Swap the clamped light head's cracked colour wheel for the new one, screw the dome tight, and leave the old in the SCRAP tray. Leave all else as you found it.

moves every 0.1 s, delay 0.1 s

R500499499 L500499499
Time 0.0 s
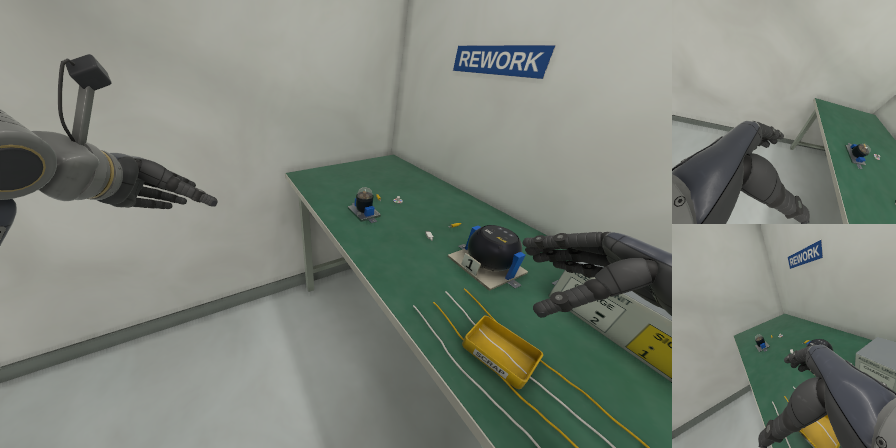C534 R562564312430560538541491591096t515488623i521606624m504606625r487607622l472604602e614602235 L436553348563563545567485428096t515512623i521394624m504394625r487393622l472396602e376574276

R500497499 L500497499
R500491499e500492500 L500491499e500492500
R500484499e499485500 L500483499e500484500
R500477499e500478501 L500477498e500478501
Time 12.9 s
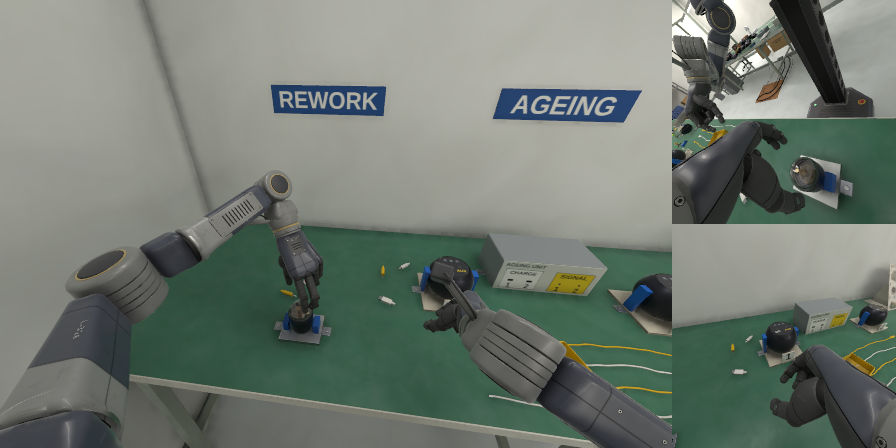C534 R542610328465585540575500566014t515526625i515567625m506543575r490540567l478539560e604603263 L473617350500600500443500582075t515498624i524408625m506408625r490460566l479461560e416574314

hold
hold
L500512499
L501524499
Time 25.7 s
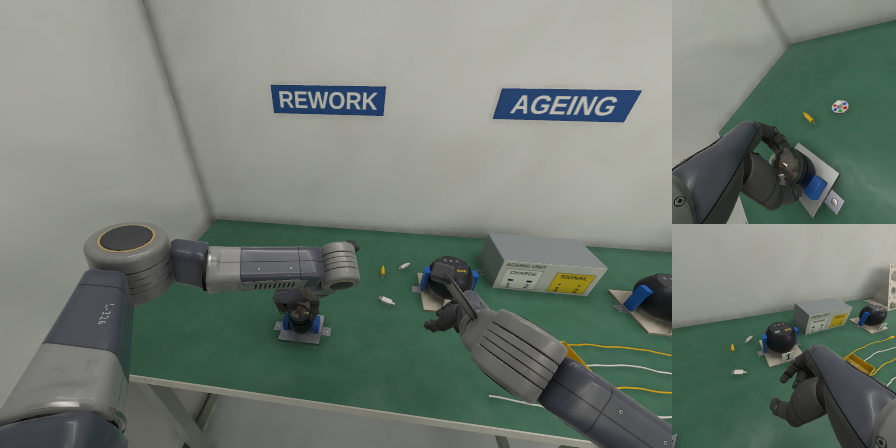C534 R542610328465585540575500566014t515526625i515567625m506543575r490540567l478539560e604603263 L473632350500600500585500448051t516487624i525421626m506420625r490457556l478458551e425563317

L499499498500458500500e531481502
L499499498500479500500
L499499498
hold
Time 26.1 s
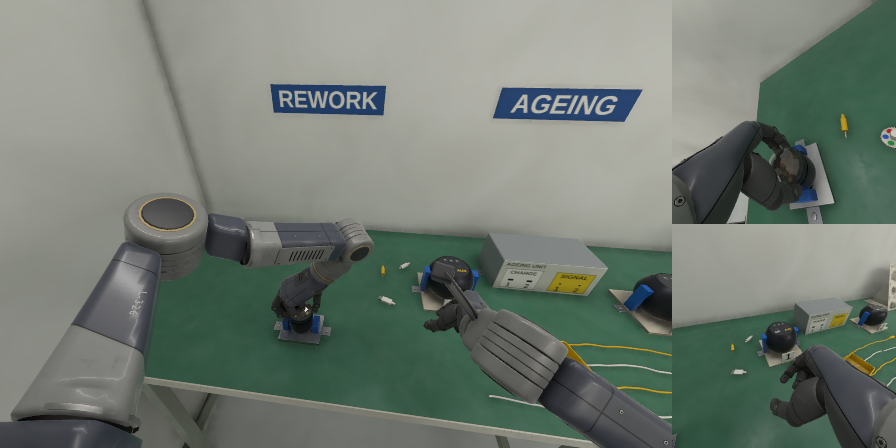C534 R542610328465585540575500566014t515526625i515567625m506543575r490540567l478539560e604603262 L473631350499600500599501513051t516487624i525421626m506420625r490457556l478458551e437554318

hold
Lt499480497i498511499m500510498
Lt500498500i500501500m500501500
Lt500501500i500499500m500499500
Lt500502500i500497500m500498500
Lt499503500i500497500m500497500
Lt499506500i499494500m500494500r500501502l500501501
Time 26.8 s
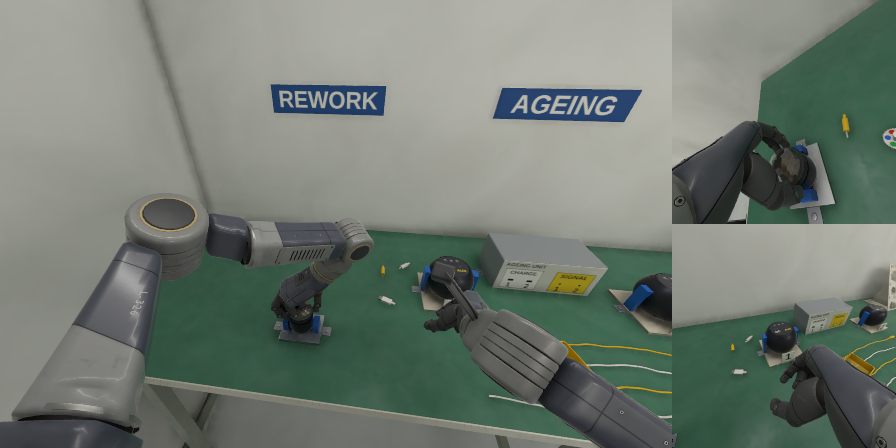C534 R542610328465585540575500566014t515526625i515567625m506543575r490540567l478539560e604603263 L473631350499600500599501514056t517490625i525418626m506419626r490457556l478458551e438555318

Lt499503500i499496500m500497500r500501504l500502504
Lt499500500i499499500l501502506
L499500500500510499500r500501506l500501504
L499500500500530499500l500500503e489486496
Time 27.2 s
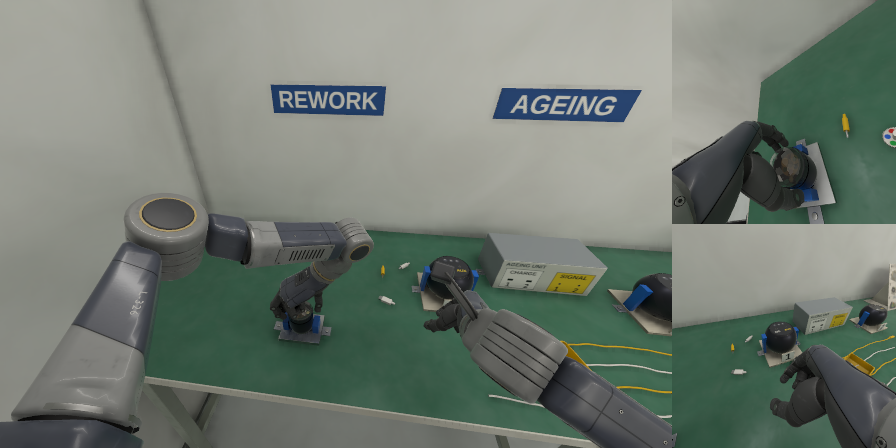C534 R542610328465585540575500566014t515526625i515567625m506543575r490540567l478539560e604603263 L473631350500600500599500513065t516494625i524414626m506414626r490459559l478460554e438555319

L500499499501546500500r500501505
L500498498501552500500t499499500r500500502l501500502e476479491
L499499499500553500500r500500502
L499499500500552500500e467483486
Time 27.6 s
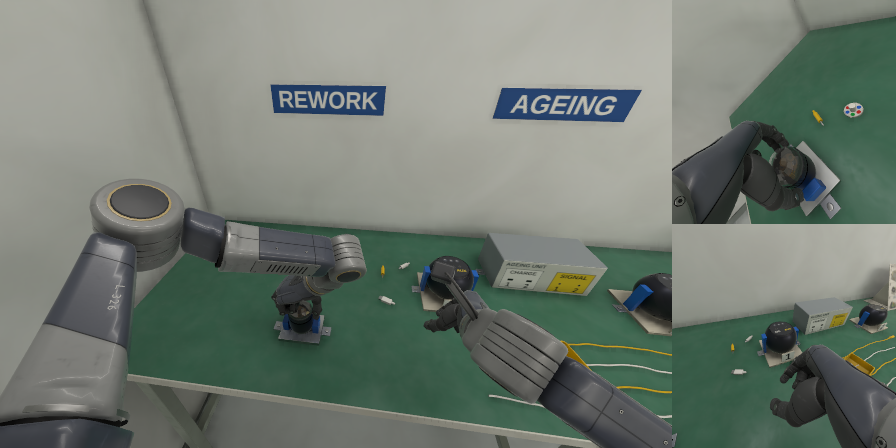C534 R542610328465585540575500566014t515526625i515567625m506543575r490540567l478539560e604603263 L473631350500600500589500455063t515492625i524415626m506415626r490460565l478460558e430547316

L500500500500552500500l500501501
L500500499500552500500e451503481
L499499498500551500500e443520478
L499499499500547499500e445525475
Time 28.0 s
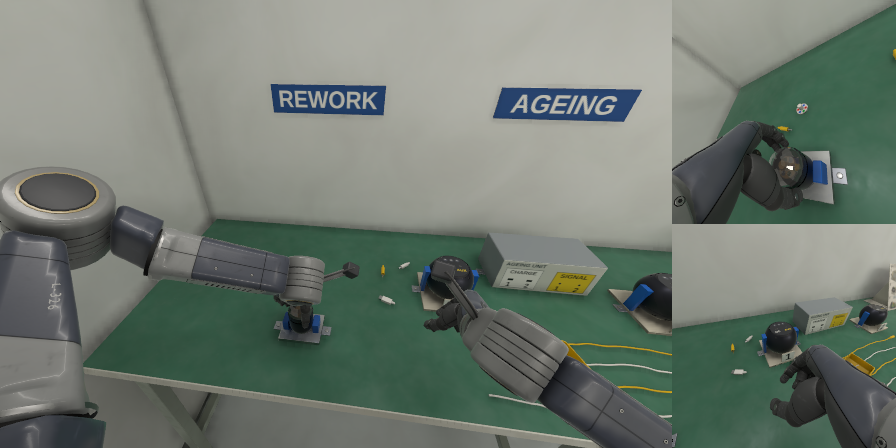C534 R542610328465585540575500566014t515526625i515567625m506543575r490540567l478539560e604603263 L473631350499600499530500405062t515492625i524415626m506415626r490460566l478461559e413543309

L499499500500543499500e458522476
L500500500500538499500e469515479
L500500500500533499500
L500499500500531499500e488504489
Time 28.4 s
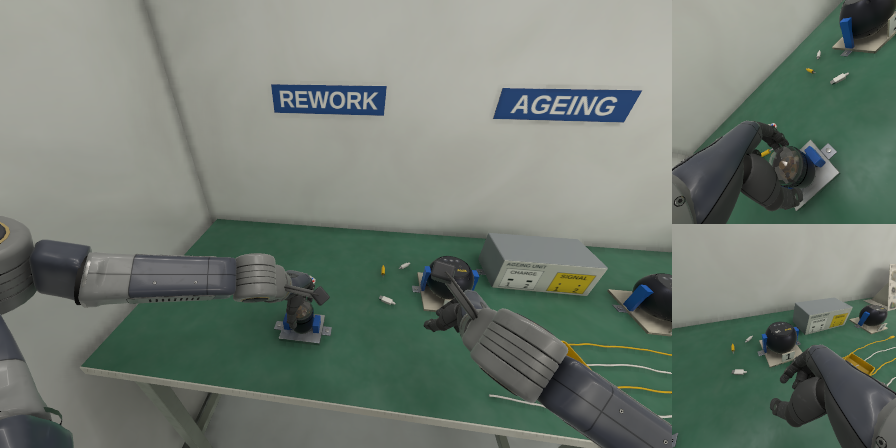C534 R542610328465585540575500566014t515526625i515567625m506543575r490540567l478539560e604603263 L473631350499600499465499406062t515492625i524415626m506415626r490460566l478461559e395551299

L499499501501530500500
L499499500501529500500
L500499500500529500500
L500500500500529500500
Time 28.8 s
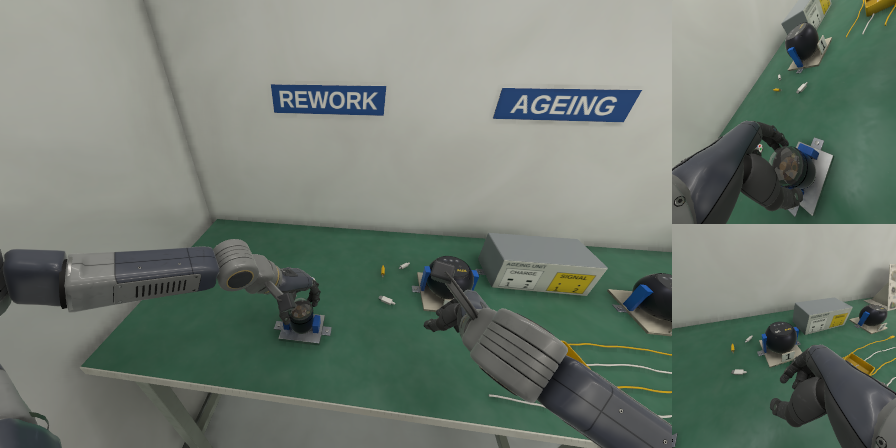C534 R542610328465585540575500566014t515526625i515567625m506543575r490540567l478539560e604603263 L473631350500600500428500431062t515492625i524415626m506415626r490460566l478461559e390554295

L500500499500534500500
L500500498500539500500
L501500498500543500500e516529515
L501499499500547500500e527517524
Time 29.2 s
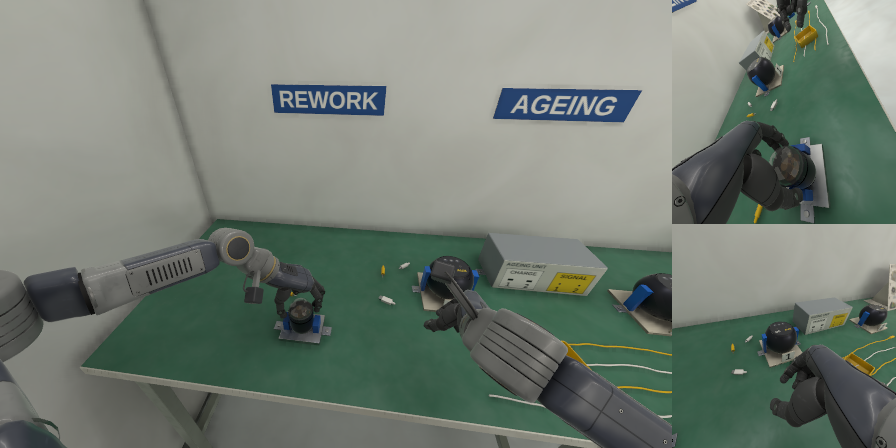C534 R542610328465585540575500566014t515526625i515567625m506543575r490540567l478539560e604603263 L473631350500600499403500475062t515492625i524415626m506415626r490460566l478461559e390570296

L501499499501551500500
L501500499501553500500e543504531
L500500499500553500500
L500499499500553501500e552492528
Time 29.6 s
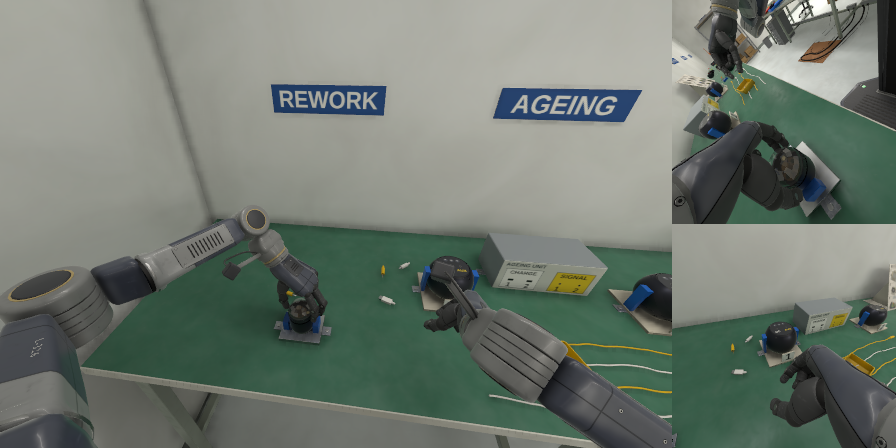C534 R542610328465585540575500566014t515526625i515567625m506543575r490540567l478539560e604603263 L473631350500600500412500547062t515492625i524415626m506415626r490460566l478461559e403575307

L500500498500545501500
L500498499500525501500
hold
hold
